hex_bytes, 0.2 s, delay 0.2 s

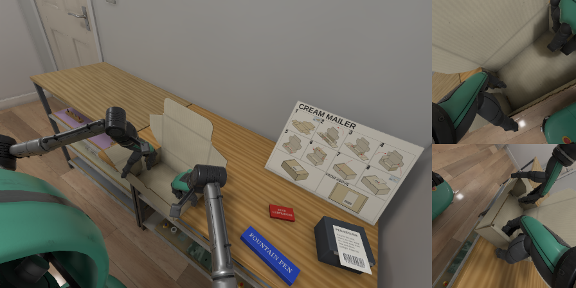R -12 554 401, 23 97 13, -78 10 61, 28, tips 15 25 125, 23 68 125, 6 68 125, -10 39 63, -21 39 60. L -189 542 499, -21 96 -16, -56 -25 -79, 92, tips 14 12 122, 20 -86 129, 6 -105 125, -15 -101 121, -28 -99 105. Base. Camera 1354, 9 62 78, 99 -14 0

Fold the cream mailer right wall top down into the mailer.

800800800800800800B5280080080080080080080080080080380680C800800800800800800800800800093800800800800800800800800800800800800800800800800800800
